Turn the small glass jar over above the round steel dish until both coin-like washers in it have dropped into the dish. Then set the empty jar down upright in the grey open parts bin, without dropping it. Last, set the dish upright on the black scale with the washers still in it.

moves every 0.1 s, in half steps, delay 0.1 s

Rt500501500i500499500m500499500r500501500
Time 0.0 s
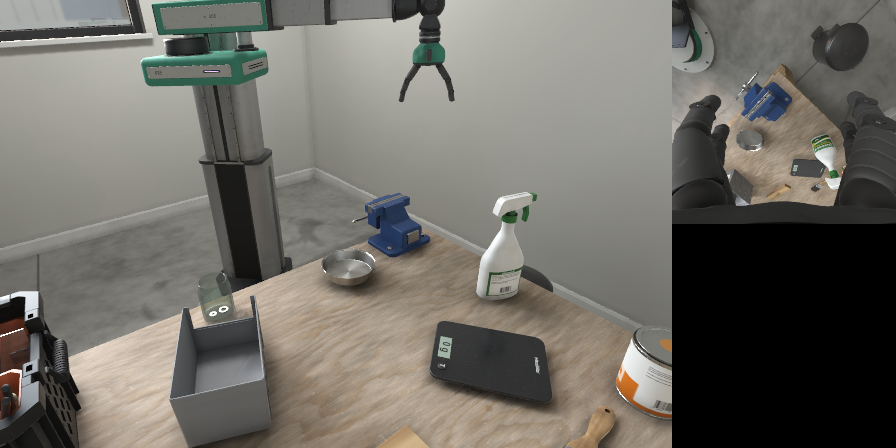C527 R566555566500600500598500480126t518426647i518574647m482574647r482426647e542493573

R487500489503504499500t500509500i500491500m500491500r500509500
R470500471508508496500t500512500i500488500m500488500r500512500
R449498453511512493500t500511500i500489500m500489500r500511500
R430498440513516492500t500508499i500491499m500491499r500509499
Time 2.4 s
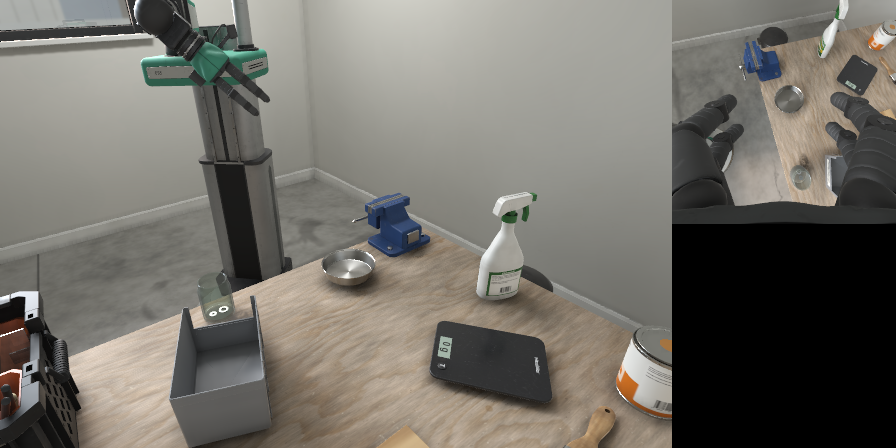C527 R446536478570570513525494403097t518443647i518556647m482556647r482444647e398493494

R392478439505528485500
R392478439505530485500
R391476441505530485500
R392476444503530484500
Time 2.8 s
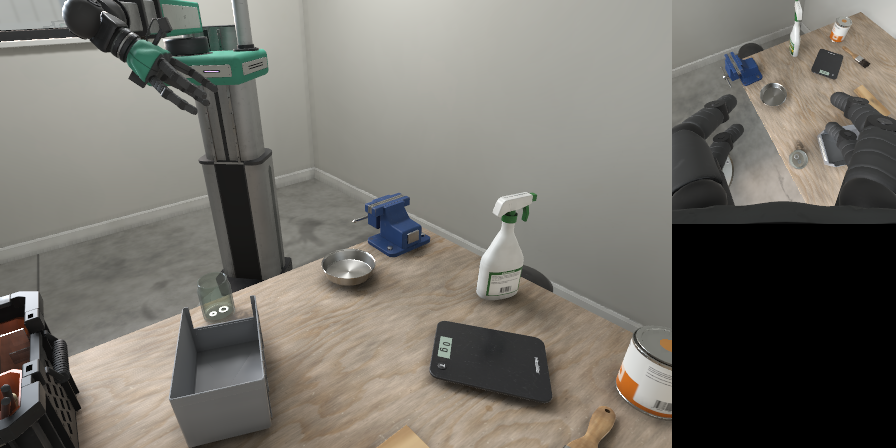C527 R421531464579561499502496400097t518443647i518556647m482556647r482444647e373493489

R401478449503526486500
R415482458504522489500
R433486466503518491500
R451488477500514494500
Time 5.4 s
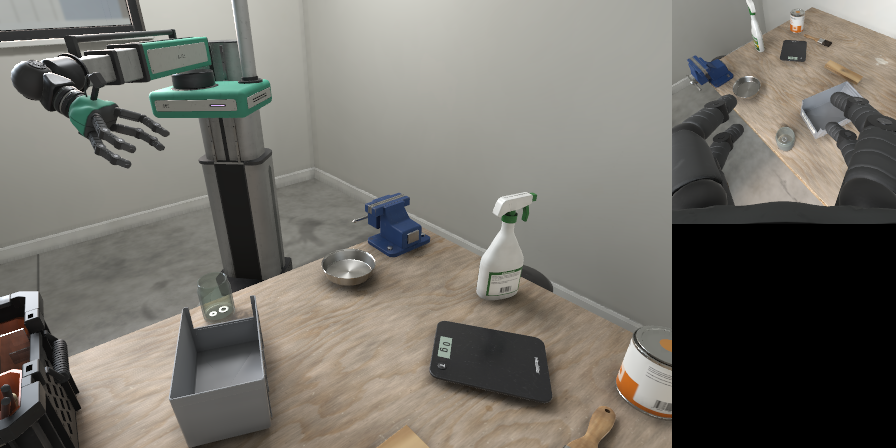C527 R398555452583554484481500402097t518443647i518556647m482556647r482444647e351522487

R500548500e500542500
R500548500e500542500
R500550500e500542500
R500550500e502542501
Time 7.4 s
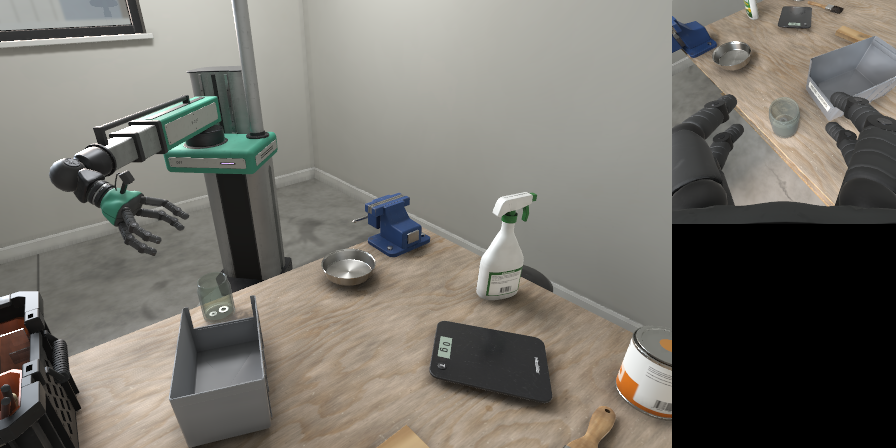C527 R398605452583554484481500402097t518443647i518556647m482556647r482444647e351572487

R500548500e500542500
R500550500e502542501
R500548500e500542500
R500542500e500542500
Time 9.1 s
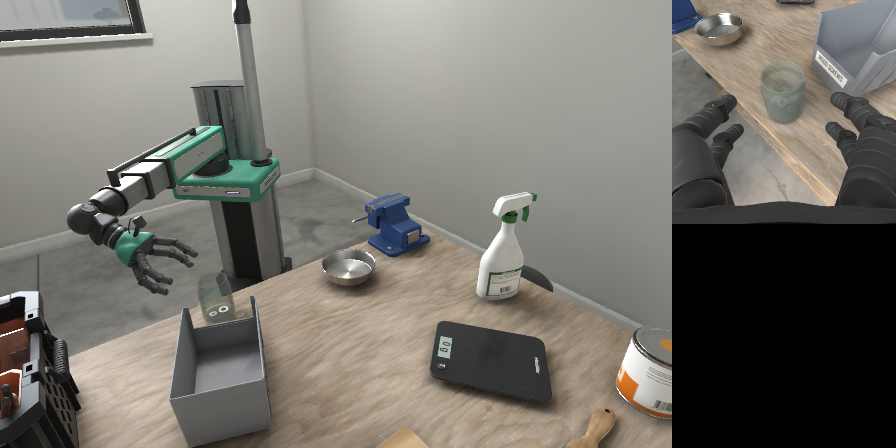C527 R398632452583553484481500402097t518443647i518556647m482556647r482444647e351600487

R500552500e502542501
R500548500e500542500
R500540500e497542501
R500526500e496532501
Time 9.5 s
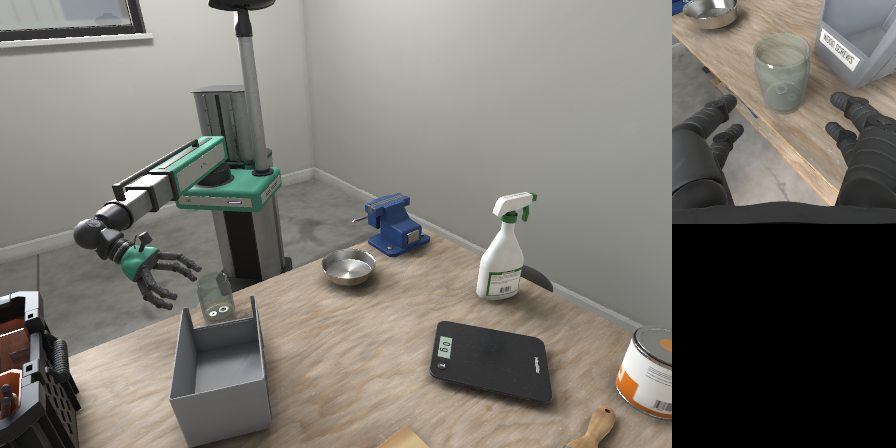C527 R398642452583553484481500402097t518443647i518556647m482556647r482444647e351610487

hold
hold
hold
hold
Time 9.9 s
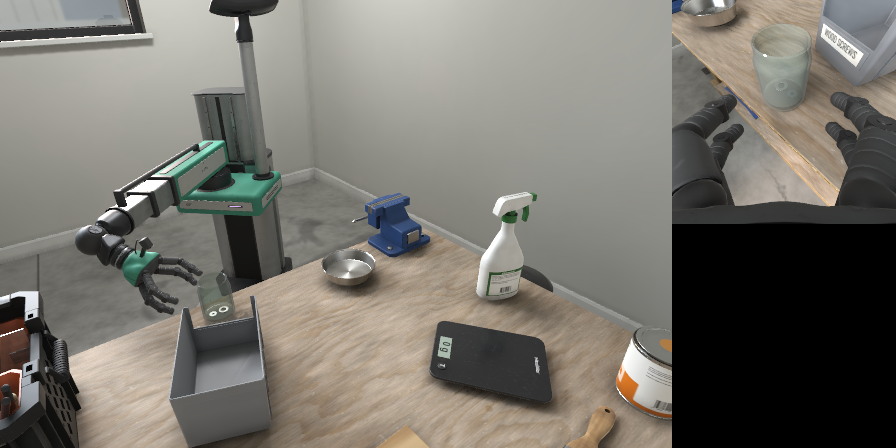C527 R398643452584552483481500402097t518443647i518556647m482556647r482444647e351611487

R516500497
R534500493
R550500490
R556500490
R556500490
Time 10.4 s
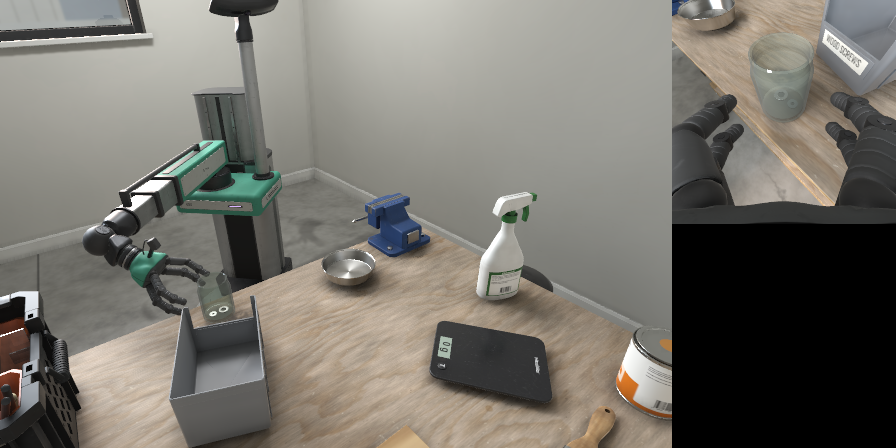C527 R407643450584552484481500402097t518443647i518556647m482556647r482444647e359611485

R552500490t500504500i500497500m500497500r500503500
R543500492t500507500i500492501m500492501r500508501
R529498495t500503500i500497500m500497500r500503500
R514498496t500506500i500491500m500491500r500509500
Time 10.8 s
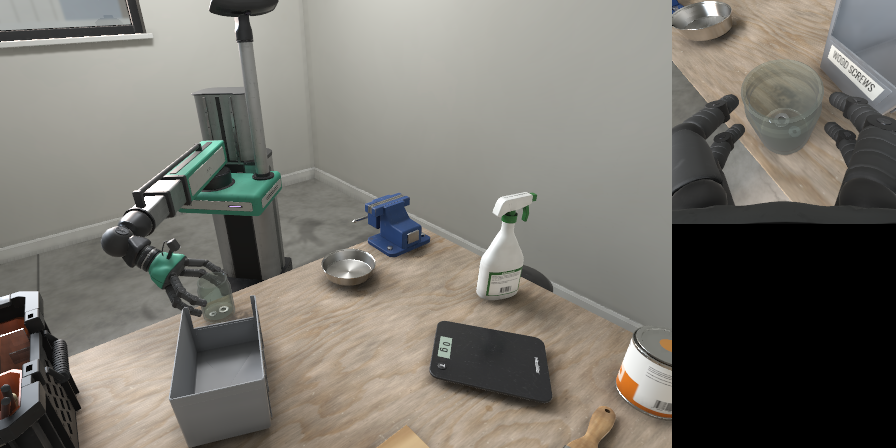C527 R417643448584552484481500402088t518448647i518552647m482552647r482448647e367611483

R504500499t500499500i500502500m500502500r500498500
Rt500498500
Rt500500499i500496500m500496500r500504500
Rt500504500i500497500m500497500r500503500
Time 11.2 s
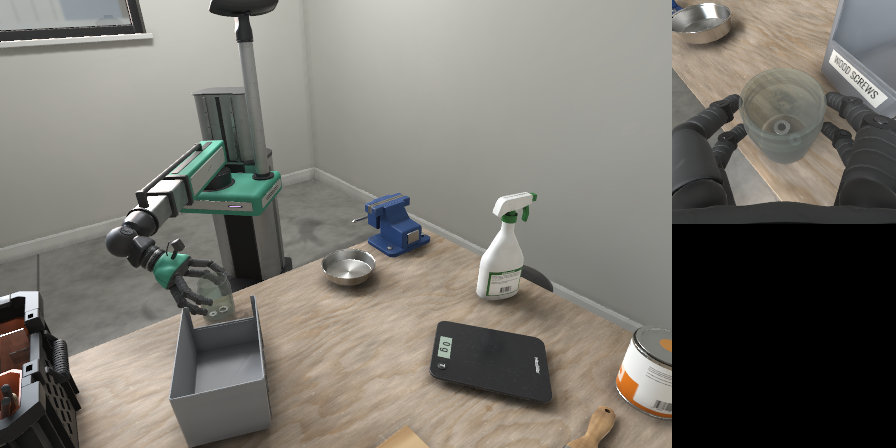C527 R418643448584552483481500402088t518448647i518552647m482552647r482448647e368611483

Rt500506500
Rt500505500i500496499m500496499r500504499
hold
Ri500496500m500496500r500504500
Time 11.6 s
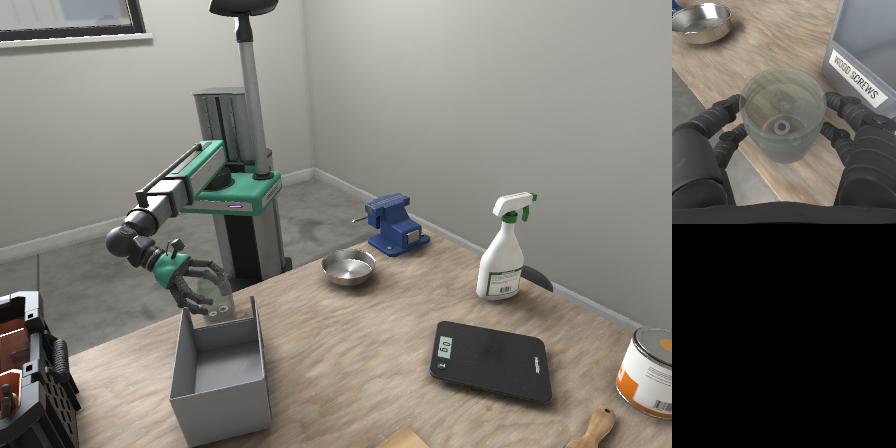C527 R418643448584552484481500402074t518455646i518545646m482545646r482454646e368611483

Rt500502500i500495500m500495500r500500501
Rt500503500i500495500m500495500r500500501
Rt500505500i500495500m500499500
Ri500493500m500493500r500507500
Rt500516498i500477496m500476496r500525496
Rt500527495i500462490m500460490r500540490
Rt500531493i500457487m500456487r500544488
hold
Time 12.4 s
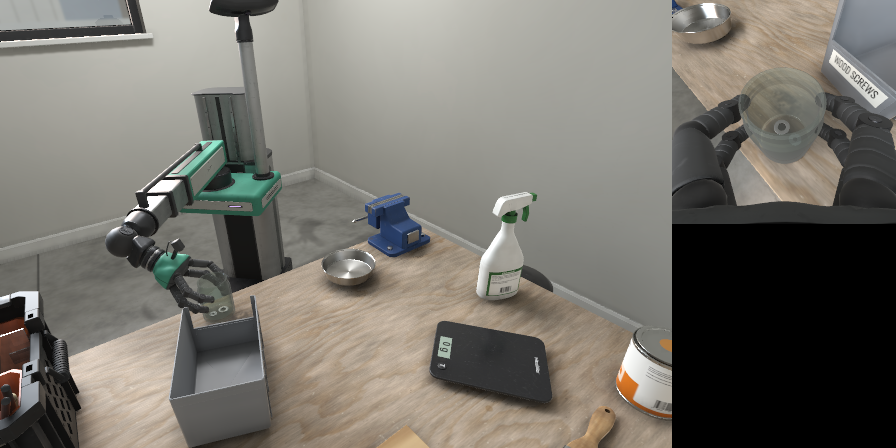C527 R418643448584552484481500402066t519458646i518540646m482542646r482456647e368611483

hold
R508486503494500494500
R516472503487502487500
R524460504481502483500
R535452504475502481500
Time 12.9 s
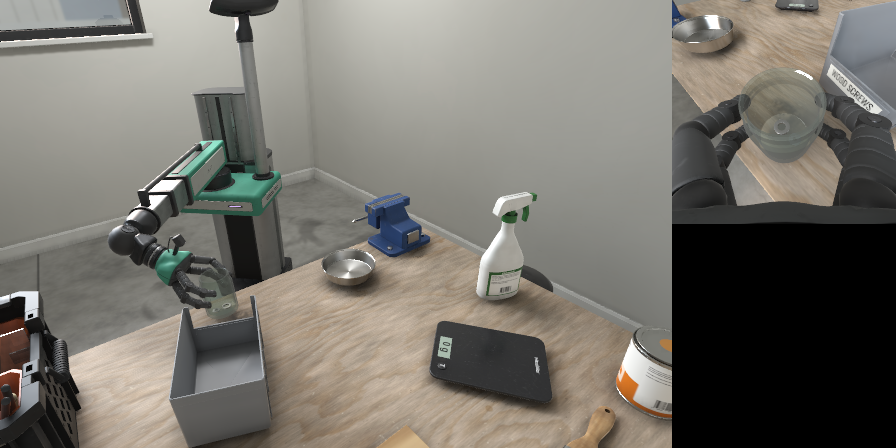C527 R422638449587544479480493402066t519458646i518540646m482542646r482456647e369611487

R556456509471500486500
R576466512469500491500
R591478512467500497500
R598488515467500503500
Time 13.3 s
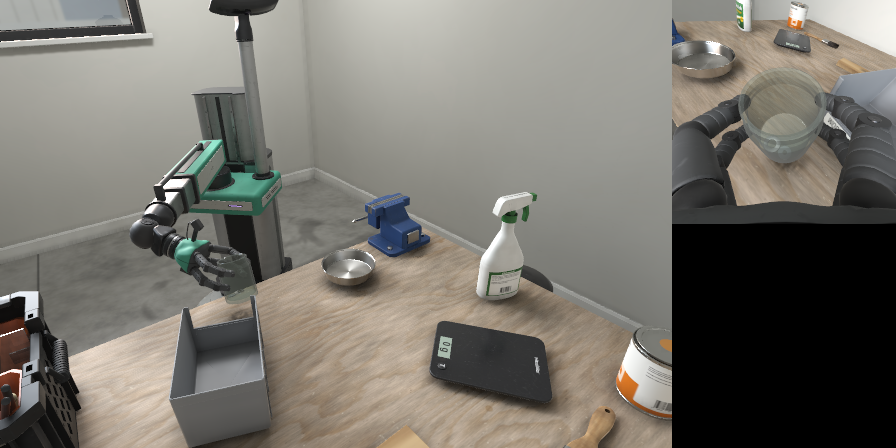C527 R438630450590531470479471407066t519458646i518540646m482541646r482456647e381611494

R604488517466500507500
R602486518466500507500
R602488518466500507500
R604490519465500509500
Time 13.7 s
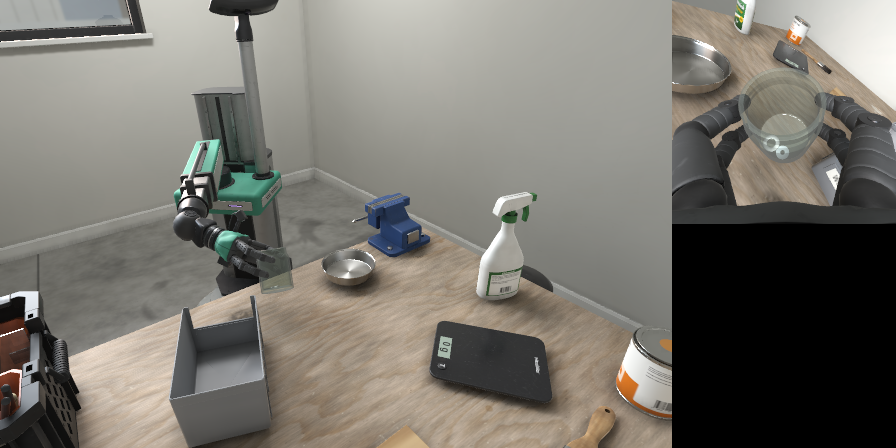C527 R461628454588528462481447417066t519458646i518540646m482541646r482456647e401611502

R603490521465500509500
R600490522465502509500
R596488523467502510500
R588486520470502509500
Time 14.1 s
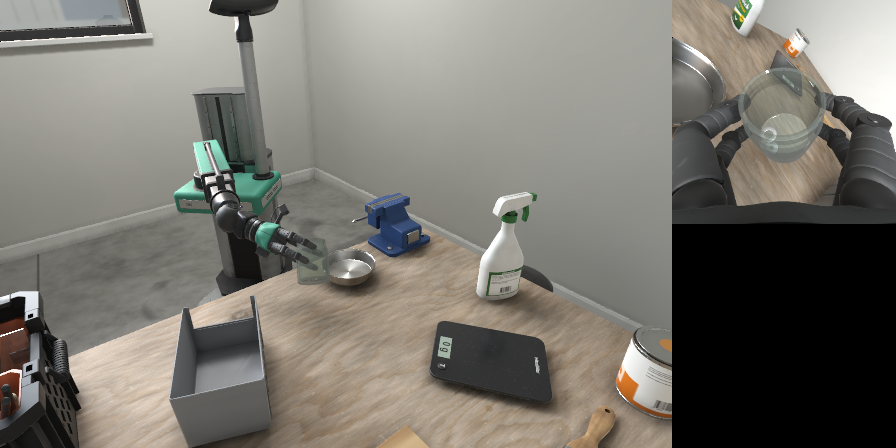C527 R484626459586524454485426434066t519458646i518540646m482541646r482456647e421611510

R575486515474502508500
R562490515478500507500
R549492513483500505500
R537494511486500504500
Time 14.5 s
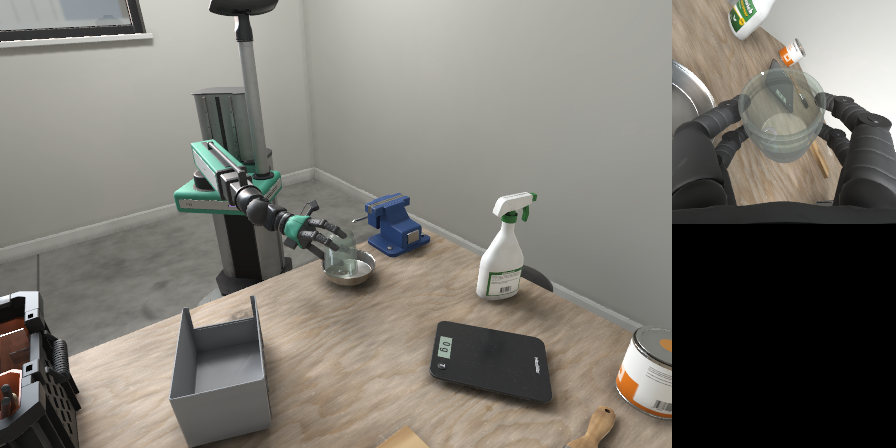C527 R498623462584520450489415448066t519458646i518540646m482541646r482456647e434611514

R521496507
hold
hold
hold
R497508501490498509500
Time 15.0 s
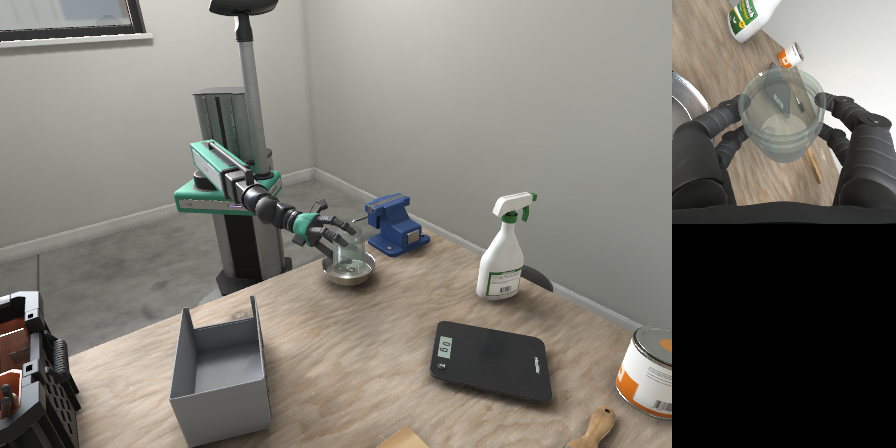C527 R501623463584519449490414451066t519458646i518540646m482541646r482456647e436611515

R497514501481494519500
R499516504472492526500
R498514506464490530500
R501512509457486532500
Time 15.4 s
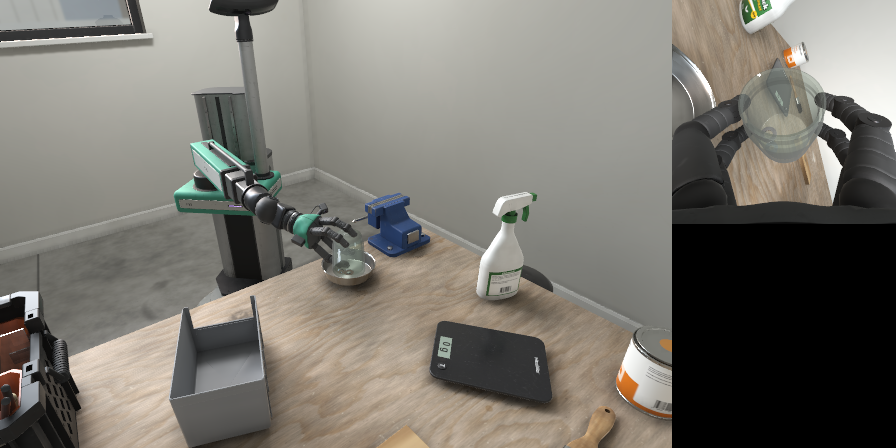C527 R500626463583524450507406466066t519458646i518540646m482541646r482456647e436611516

R505510510455486533500
R507508511455486531500
R509504511459486528500
R509502511462486525500
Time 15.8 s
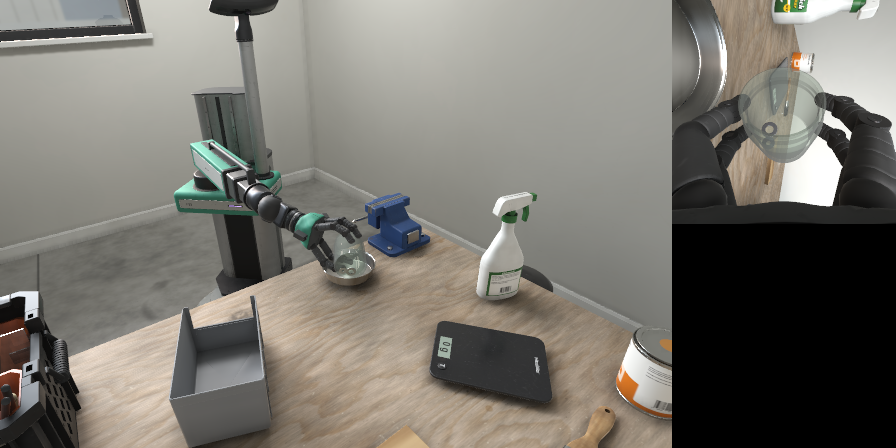C527 R501628465582527450532405501066t519458646i518540646m482541646r482456647e438611518

R507500511465488522500
R507500511468490520500
R507500511471490517500
R507500511473490516500
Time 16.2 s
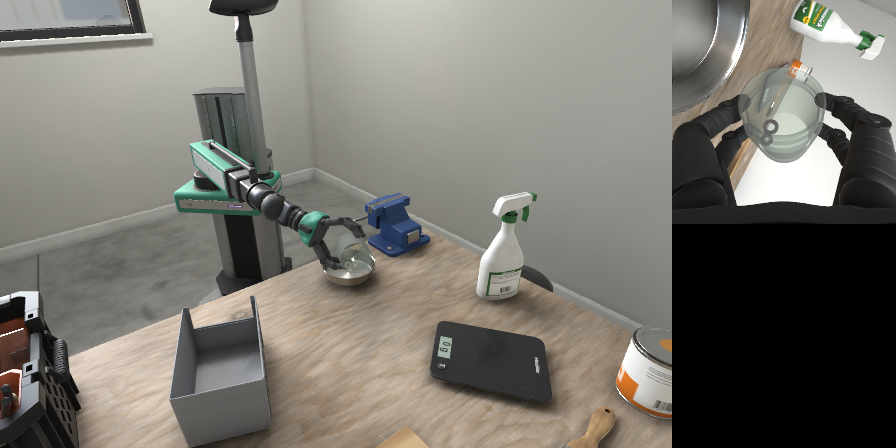C527 R503628468582528450546416529066t519458646i518540646m482541646r482456647e439611520

R507500511473490516500
R507500511473492516500
R507500511473492516500
R507498511471490515500
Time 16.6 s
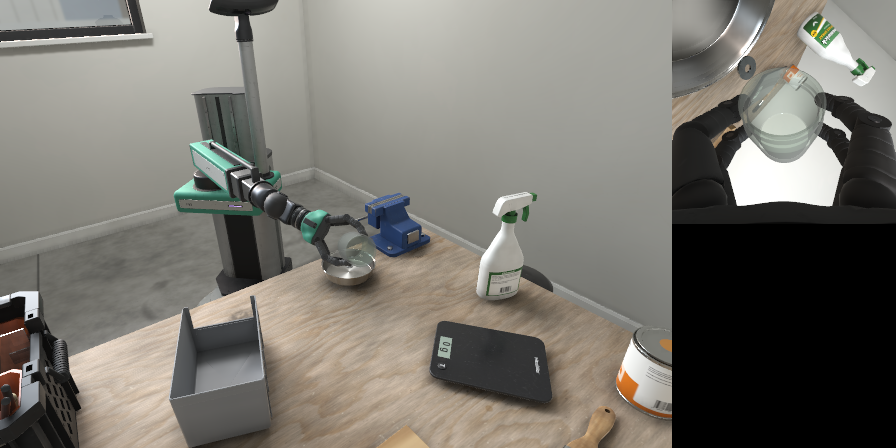C527 R505628470582528450553430548066t519458646i518540646m482541646r482456647e440611522

R505498510471490515500
R504498512474492514500
R506498513474492514500
R506496513472492514500
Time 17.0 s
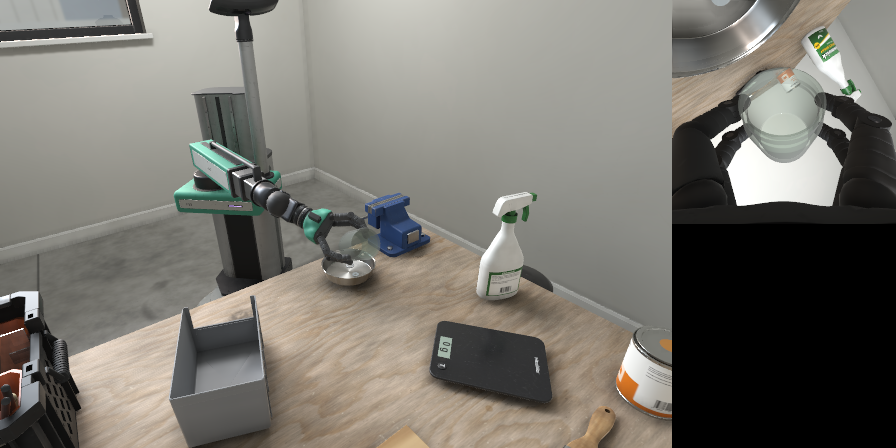C527 R506628473582527450557449565066t519458646i518540646m482541646r482456647e441611524

R506494513472492514500
R506492513472492514500
R505492510471492511500
R503488510474492508500
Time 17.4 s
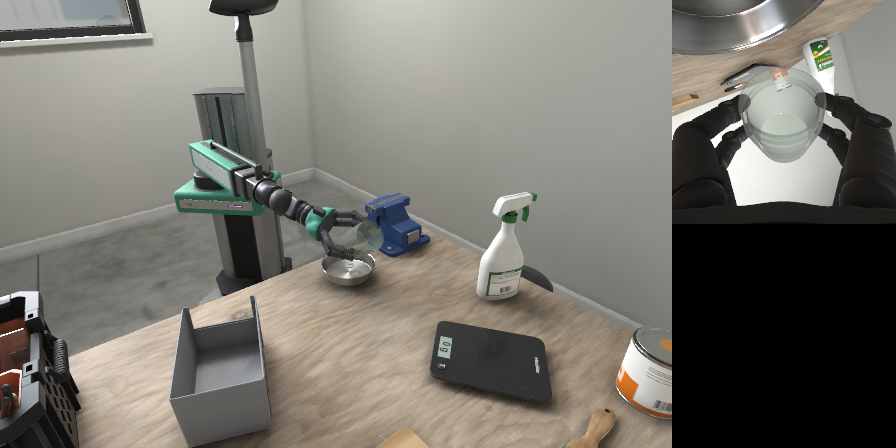C527 R508626475582525449556471577066t519458646i518540646m482541646r482456647e442611527

R501484509480494504500
R500488506489498502500
R499494502496500501500
R500498500
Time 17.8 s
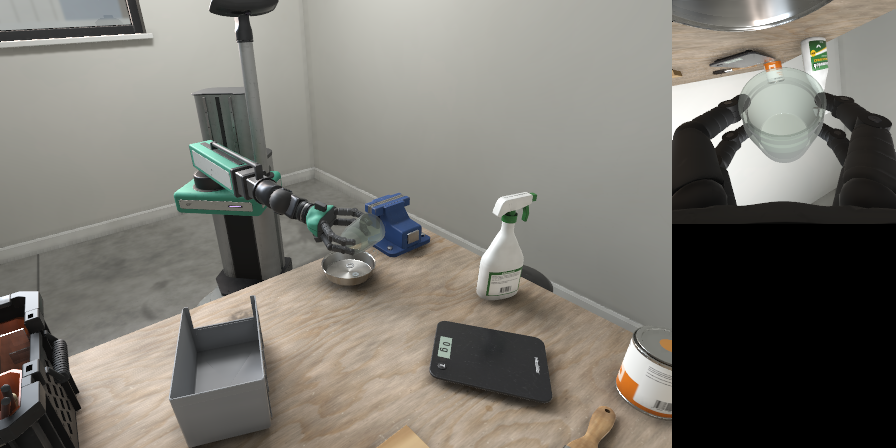C527 R508624477583522449554483582066t519458646i518540646m482541646r482456647e442611528

hold
R498500499503500497500
R490498486512502489500
R481496470523504483500
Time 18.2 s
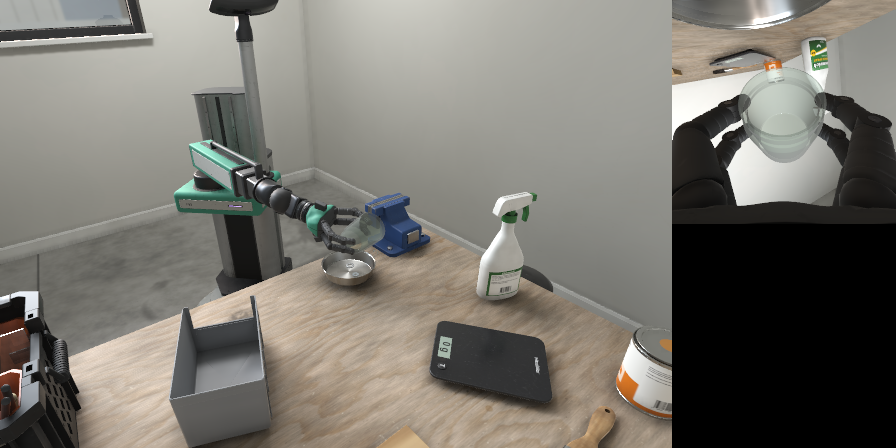C527 R507624476584521450554480582066t519458646i518540646m482541646r482456647e441611527

R471492456536506474500
R463488447547508468500
R454484437554510461500
R448482431555510458500
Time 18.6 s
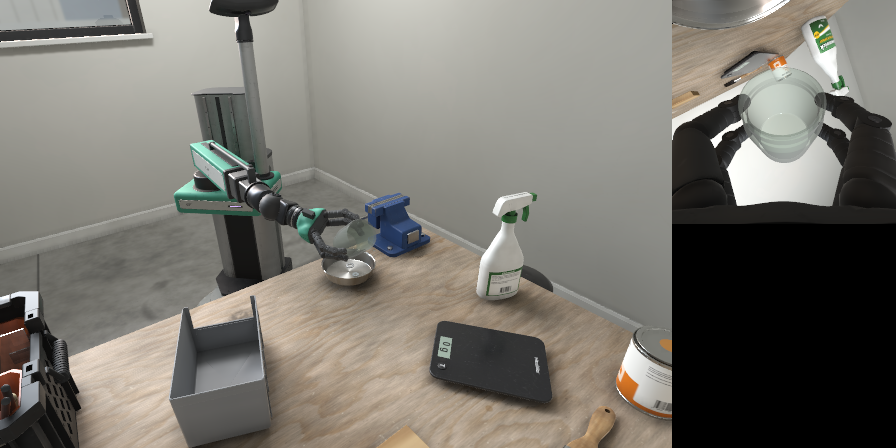C527 R500622466585518451550446567066t519458646i518540646m482541646r482456647e434611516

R446480429557508456500
R446478429556508454500
R445474428556508454500
R445472428556506454500
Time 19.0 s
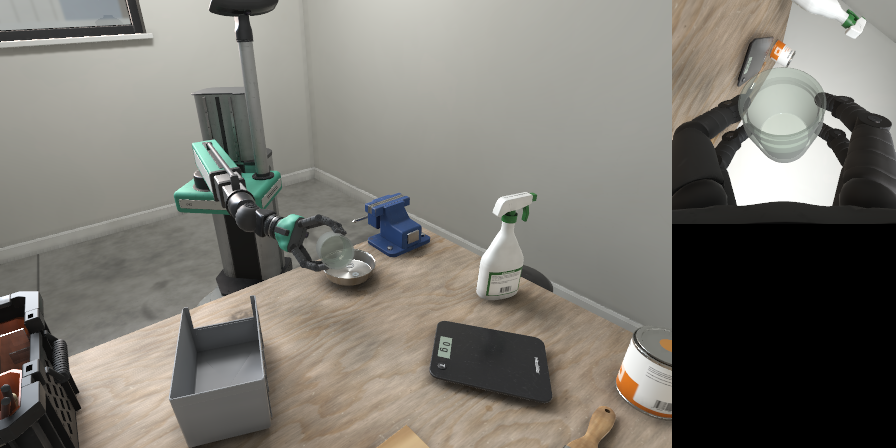C527 R488617450587510452528409531066t519458646i518540646m482541646r482456647e423611501

R443470427556506454500
R439470426556504454500
R439470426556504454500
R439472426556504454500
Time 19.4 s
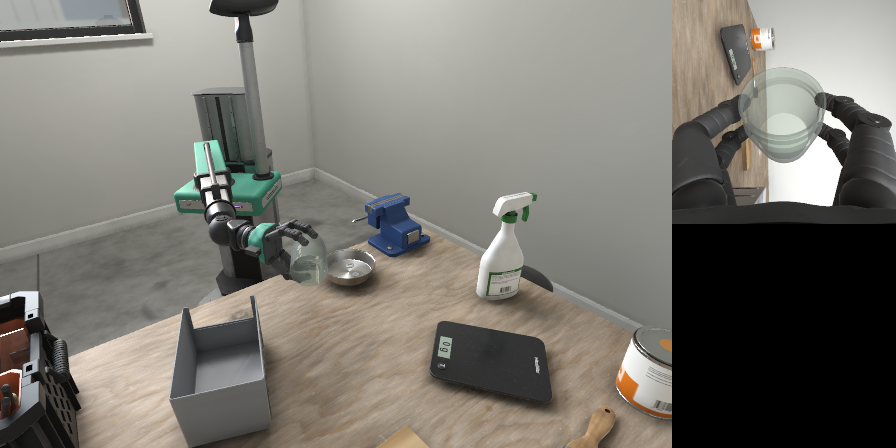C527 R475611433587500451493401487066t519458646i518540646m482541646r482456647e413611486

R436472427555502451500
R436474427556500449500
R436474427554500449500
R434474427553502451500
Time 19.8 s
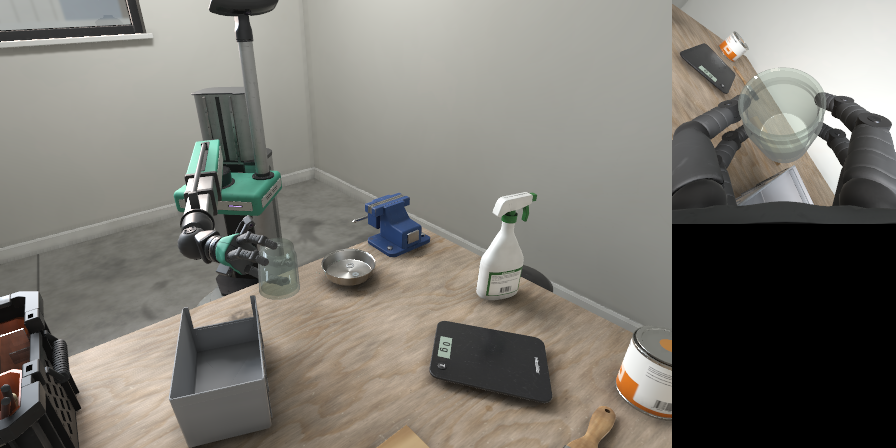C527 R461605417585490448459425448066t519458646i518540646m482541646r482456647e402611472

R433480426554502453500
R434490428555500458500
R442500435553500463500
R451506445546500471500
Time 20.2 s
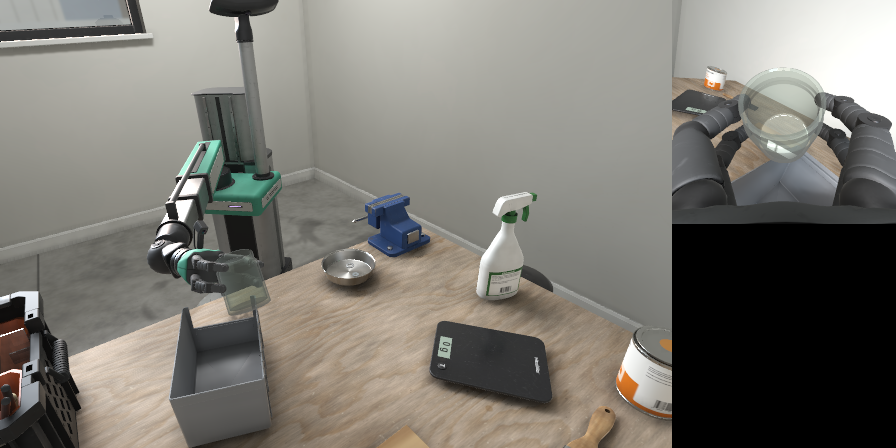C527 R446602400580485442440471425066t519458646i518540646m482541646r482456647e393611459

R462508457535500478500
R474508472526502486500
R486504487515502494500
R495500496
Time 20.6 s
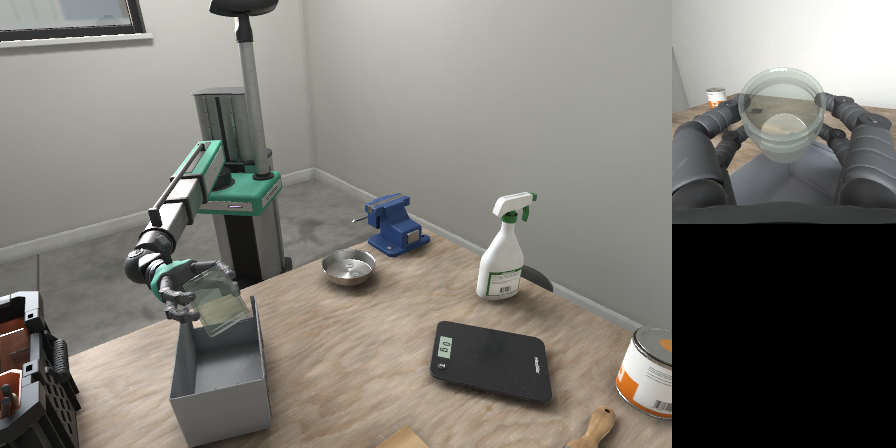C527 R438604392578488438438499422066t519458646i518540646m482541646r482456647e388611454

hold
hold
R502518494504506506500
R504536489511516512500
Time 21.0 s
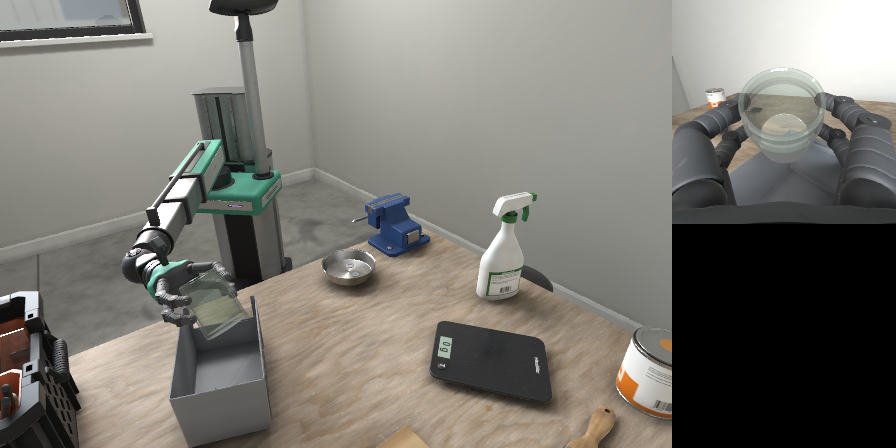C527 R438605391578490438437500422066t519458646i518540646m482541646r482456647e389611455

R506540489514528513500
R507538492514538513500
R508534494513546511500
R506528496512548508500
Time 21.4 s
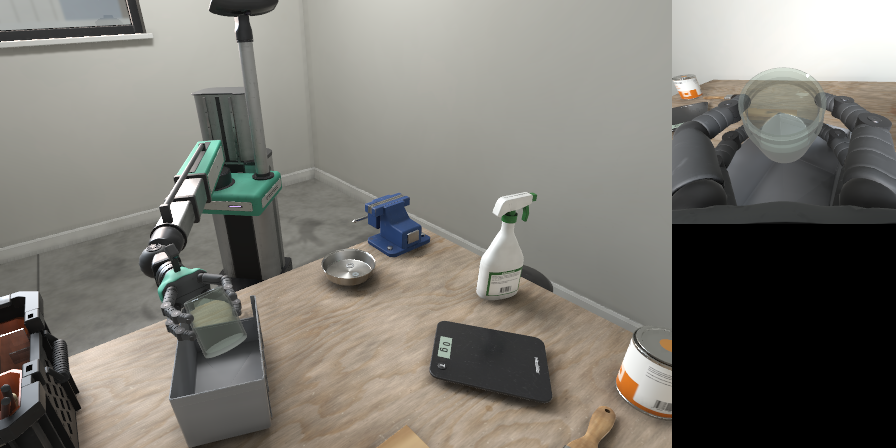C527 R439614388561504421421500439066t519458646i518540646m482541646r482456647e400611463

R503518499507538505500
R501510498506530502500
R502508501504522501500
R502504501502516501500
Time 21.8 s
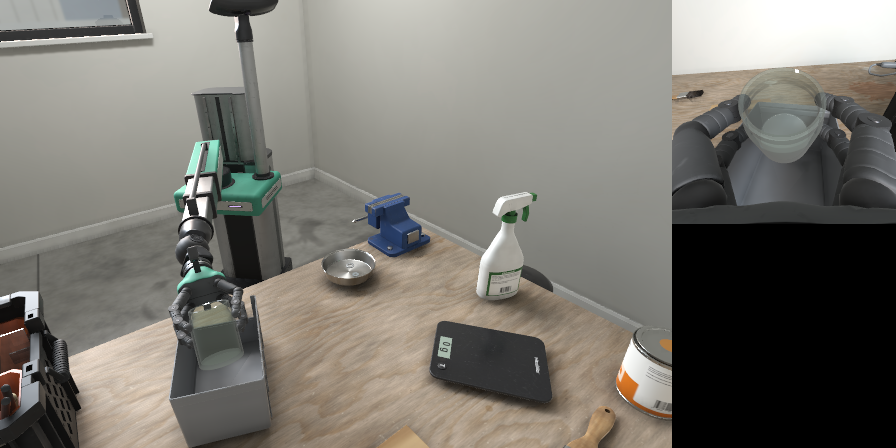C527 R439618387537511408407500463066t519458646i518540646m482541646r482456647e411611469

R502502501502512501500
R503502499502510501500
R501504498502508501500
R501506498504508501500
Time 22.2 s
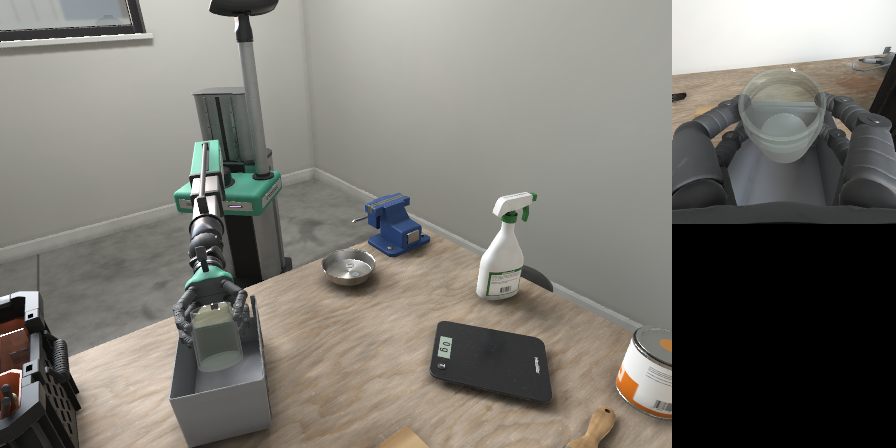C527 R439618387529512405404500471066t519458646i518540646m482541646r482456647e415611470

R501520496510508501500
R503538492520508505500
R502560488529506508500
R502574488537502509500
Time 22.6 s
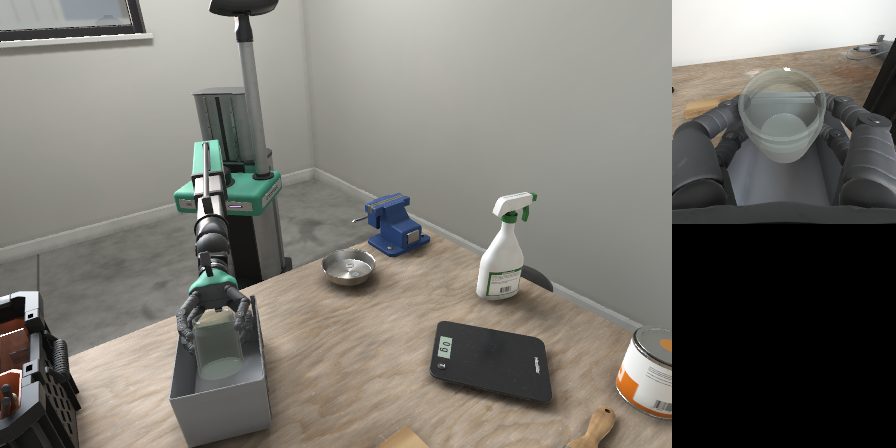C527 R440625386523523405403500476066t519458646i518540646m482541646r482456647e418611467

R503568491535500508500
R502554494529500508500
R501538498521500505500
R500524500514500503500
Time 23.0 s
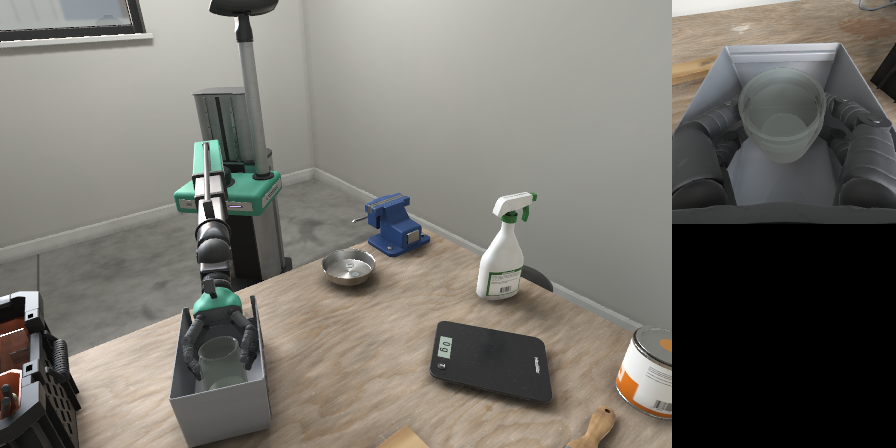C527 R440639384521546414403500477066t519458646i518540646m482541646r482456647e420611461

R500512500508500503500
hold
hold
R500500500t500526495i501464490m501463491r501537492
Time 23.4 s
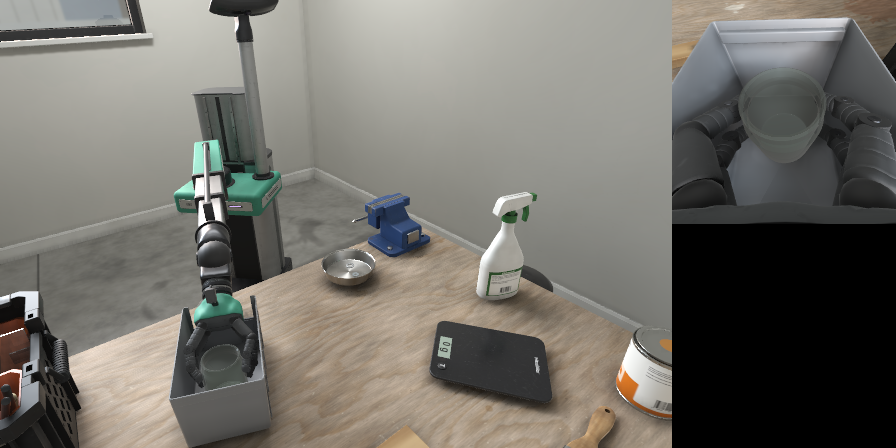C527 R440642384520550416403500477066t519458646i518540646m482542646r482456647e420611460

Rt500511499i500484498m500484498r500516499
Rt500499500i500501500m500501500r500499500
Rt500498500i500502500m500502500r500498500
Rt500497500i500503500m500503500r500498500
Rt500497500i500503500m500503500r500497500
Rt500494500i500508500m500506500r500494500
Rt500495500i500507500r500495500
